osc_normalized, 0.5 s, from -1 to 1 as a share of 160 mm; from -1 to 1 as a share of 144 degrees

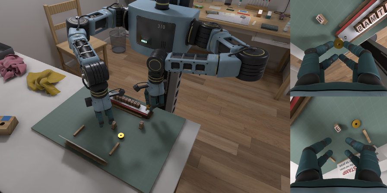R 533 -8 87, -1 0 -100, 62 79 -1, 32, tips 19 -24 131, 19 24 131, -19 24 131, -19 -24 131. L 359 126 81, 1 0 -100, -67 -74 -1, 19, tips 19 17 131, 19 -18 131, -19 -8 128, -19 8 128. Base. Camera 915 352 659, -67 -32 -66, -46 89 4

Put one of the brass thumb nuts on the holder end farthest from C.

[0.019, 0.001, 0.003, -0.001, -0.001, -0.016, 0.42, 0.000, 0.000, 0.000, 0.000, 0.000, 0.000, 0.000, 0.000, 0.000, 0.000, 0.000, 0.000, -0.028, -0.012, -0.010, 0.001, 0.002, -0.016, 0.92, 0.000, -0.001, -0.001, 0.000, 0.009, 0.000, 0.000, 0.013, 0.000, 0.000, -0.004, 0.004, 0.000, 0.000, 0.000]
